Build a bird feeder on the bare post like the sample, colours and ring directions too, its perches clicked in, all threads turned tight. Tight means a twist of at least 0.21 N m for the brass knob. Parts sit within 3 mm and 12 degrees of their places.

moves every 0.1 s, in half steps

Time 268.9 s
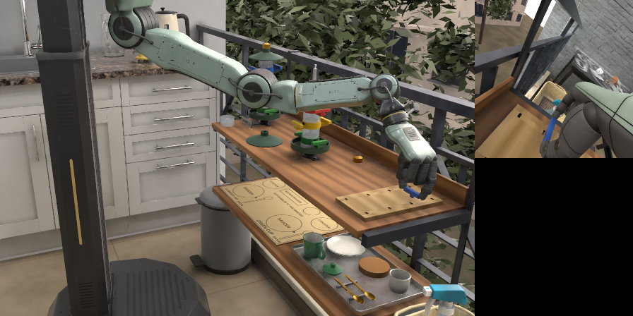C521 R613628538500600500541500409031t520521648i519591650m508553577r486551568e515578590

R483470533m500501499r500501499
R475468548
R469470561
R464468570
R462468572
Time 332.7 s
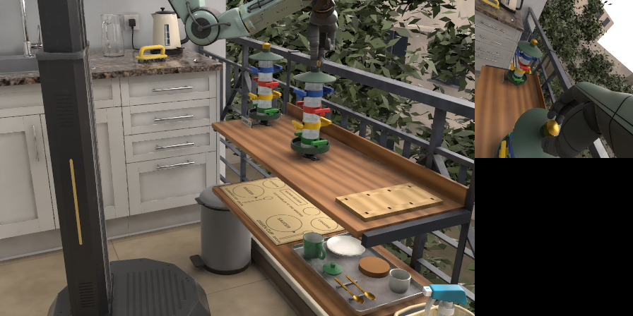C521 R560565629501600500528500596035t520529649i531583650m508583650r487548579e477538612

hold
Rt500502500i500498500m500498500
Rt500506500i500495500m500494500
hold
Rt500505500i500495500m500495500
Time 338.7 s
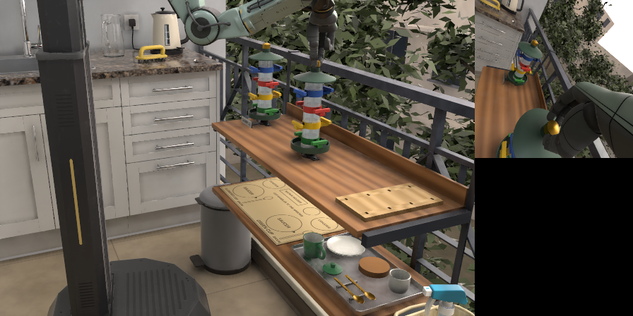C521 R559565629500600500527500596025t519534649i531577650m508578650r487549580e477538611

Rt501508498i499497499m500497498r500500497
Rt502514496i499495498m500494497r500500496
R500500500500524500500t501515496i500494498
R500500502498560500500t501512497m500495499r500500497
R500498502498582500500t501512497i499494499m500495499r500500497
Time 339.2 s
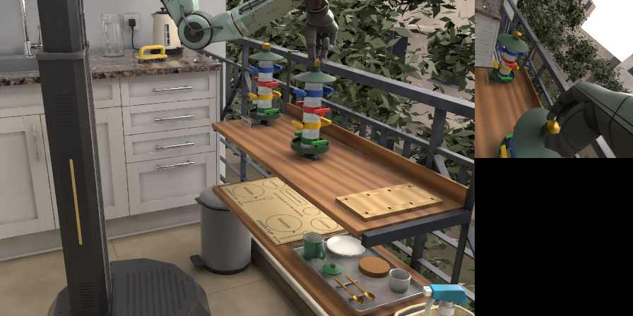C521 R559565629500600500554501584021t519536648i531576649m508576649r487549575e472541613

R500498502500584500500t501514496i499493498m500494498r500500497
R500498502500582500500t502516495m499493497r500500497
R500500500498580498500i499492498r500501497
R500498500498576498500t503517495m500492497r500501497
R500498500498574500500m500493498r500501497
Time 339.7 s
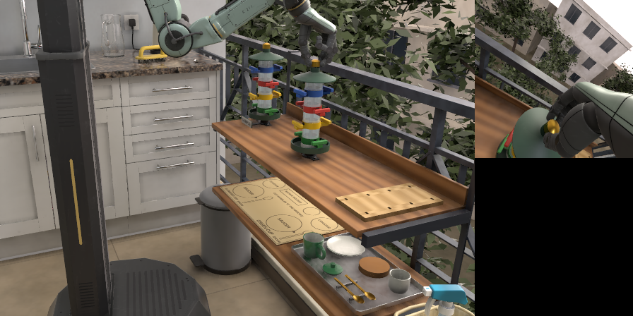C521 R559565629500600500597500523021t519536648i531576649m508576649r487550570e456548619

R502498500500574500500
R502498500500574500500i498491498r500501498
R500498500498574500500
R500498500498576500500
R500498500498576502500
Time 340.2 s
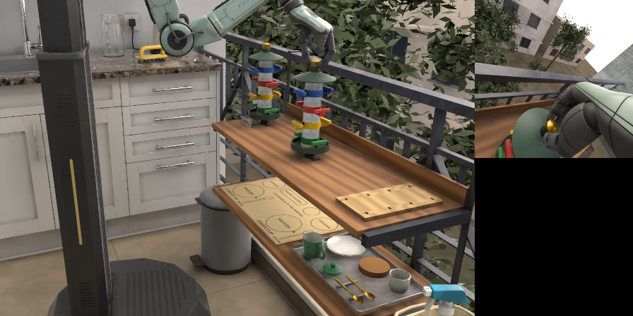C521 R559565629500600500588500453021t520536648i531576650m508575649r487551568e455548625

R500498500498576502500
R500498498500580500500
R500498498500584500500
R500498498500570502500
R500498498500534502500
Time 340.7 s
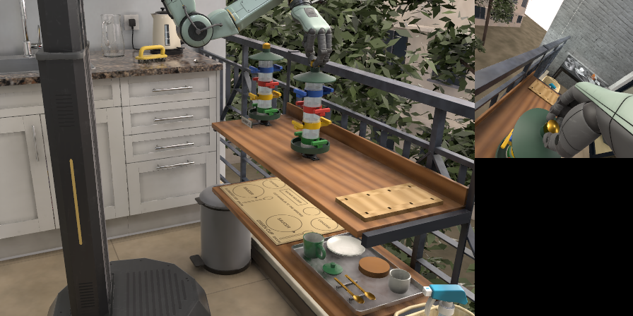C521 R560565629500600500539500408020t520536648i531575650m508575649r487551568e467543633

R498498498500508502500
hold
hold
Rt500509498i499495499m500497499r500501500
R498498498500492500500t500501500i500499500m500499500r500501500
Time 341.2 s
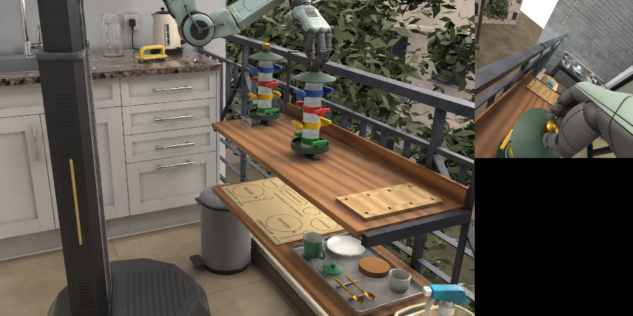C521 R560565629500600499538500408021t520535648i531576650m508575649r487551568e468542634

R498500498500460500500t500499500i500501500m500501500r500499500
R498500500502428500500r500499500
R498500500502416500500t500500499i500501500m500501500
R500500500500418500500t500500499i500501500m500501500
R500500500500422500500t499496500i500505500m500505500
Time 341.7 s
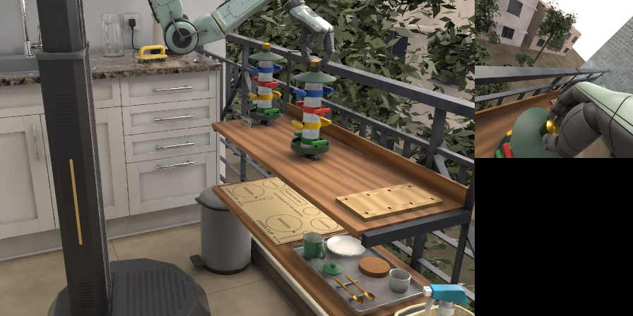C521 R559565629499600499587500451025t520533648i531578650m508577649r487550568e458547627

R500500500502422498500t499495500i500506499m500506500r500499505
R500500500502424498500t499496501i500505500r500498507
R500500500502426498500i500502500r500498509
R500498500502426498500r500499507
R500500500500426500500
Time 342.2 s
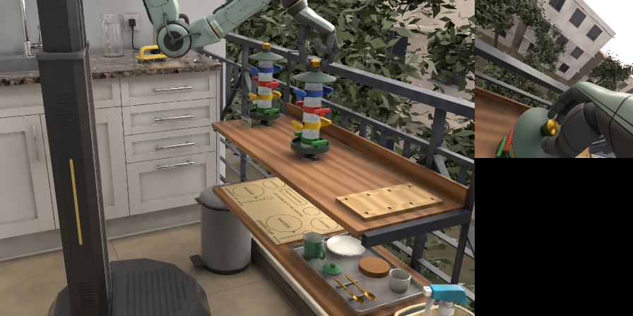C521 R559565629500600499598500520036t519529649i531584650m508583650r487548578e455549620

R502500500500424500500
R502500500502424500500r500500501
R500500500502422500500
R498500500502418502500
R500498500502414502500
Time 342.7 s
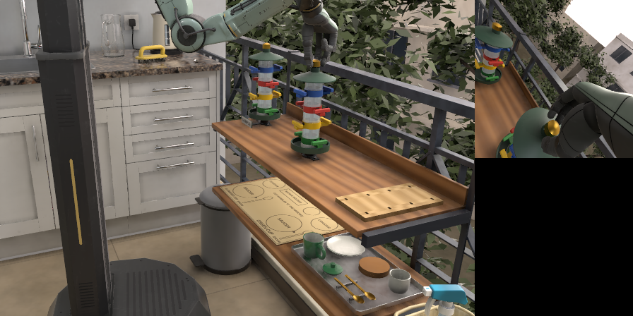C521 R559565629500600499557501582036t519529649i531584650m508583650r487548579e467544614

R502498500502416500500
R500500500502446500500
R500500500502480502500
hold
hold
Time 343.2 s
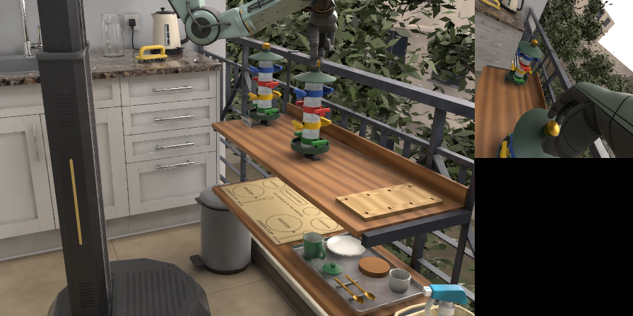C521 R559565629500600500528500596036t519529649i531584650m508583650r487548579e477538612

Rt500502500i500498500m501499500
Rt500505500i500495500m501496500
Rt500505500i500495500
Rt500505500i500495500m500496500
Rt500501500i500499500m499500500
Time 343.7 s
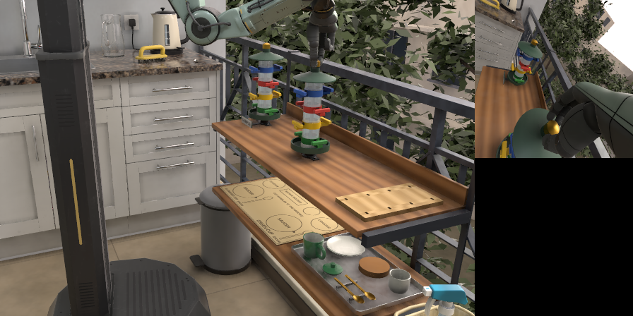C521 R559565629500600500528500596026t519533649i531578650m508578650r487548579e477538612

Rt500506498i499498499m499498499r500501499
Rt501513496i499495498m500495498r500500497
Rt502518495i499492498m500492498r500500496
R500498502500504500500m500494498
R500498502500534500500t502517495i499493498m500493498r500500497
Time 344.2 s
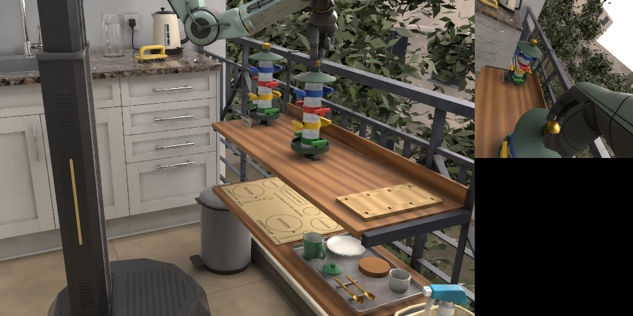C521 R560565629499600500532500595021t520536648i531575649m508576649r487548575e477538612

R500498502498570500500i499493498r500500497
R500498502498584500500r500500497
R500498502500584498500r500501497
R500498502500580498500r500501497
R500498502498578500500
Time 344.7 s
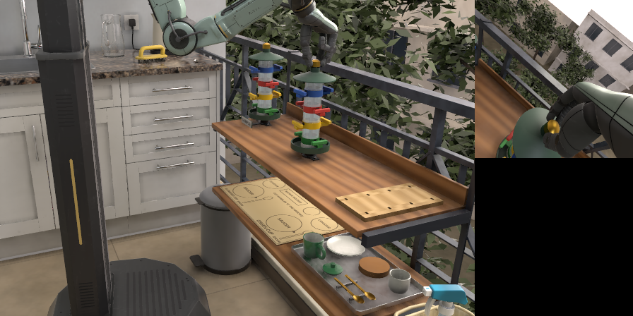C521 R559565629499600500589500546021t519536648i531575649m508576649r487549570e460547617

R500498502498576500500r500501497
R500498500498574498500
R500498500498574500500
R502498500498574500500r499502499
R502498500498574500500
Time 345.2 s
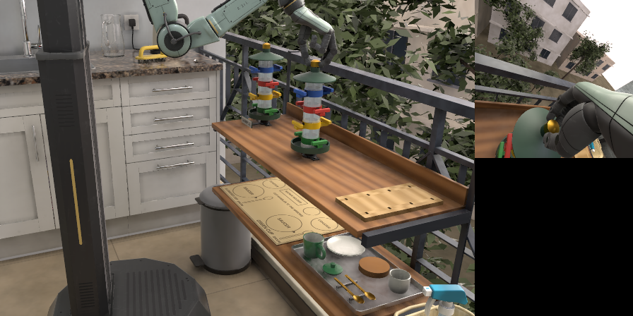C521 R559565629500600500597500477021t520536648i531575649m508576649r486551567e454549623

R500498500500576500500
R500498500500576500500
R500498500500578502500
R500498498500582502500
R500498498498582502500
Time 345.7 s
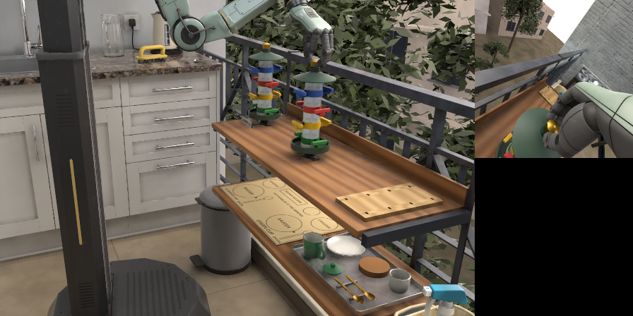C521 R559565629500600500554500416021t520536648i531575649m508576649r486552567e463545630

R500496498498558502500
R500496498500524500500
R498496498
hold
Rt501515496
